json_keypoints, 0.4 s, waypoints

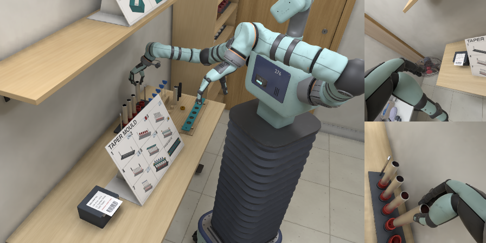R 380 -604 195, 2 3 -100, 97 -23 1, 17, tips 12 23 105, 17 52 106, 3 55 105. L 440 113 551, 0 0 -100, -100 0 0, 81, tips 13 10 103, 18 -89 104, 3 -90 105. Base. Camera 949 743 1067, -43 -67 -61, -86 51 5
{"right": {"points": [378.0, -608.2, 315.0, 362.4, -599.9, 194.9, 398.5, -608.5, 195.3], "thumb": [11.8, 23.3, 104.7], "index": [17.4, 51.5, 105.9], "middle": [3.1, 54.5, 105.2]}, "left": {"points": [440.0, 112.7, 671.3, 389.4, 113.0, 551.5, 490.0, 113.2, 551.2], "thumb": [12.7, 10.3, 103.3], "index": [17.8, -89.0, 104.3], "middle": [3.4, -89.5, 105.2]}, "base": [0.0, 0.0, 0.000]}

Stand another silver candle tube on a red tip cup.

{"right": {"points": [381.4, -608.6, 274.9, 373.1, -603.0, 154.8, 394.8, -608.3, 155.1], "thumb": [13.8, 41.0, 99.6], "index": [16.7, 39.2, 101.7], "middle": [3.5, 48.8, 103.2]}, "left": {"points": [440.0, 112.7, 671.2, 389.4, 112.9, 551.4, 490.0, 113.1, 551.1]}, "base": [0.1, 0.0, 0.000]}
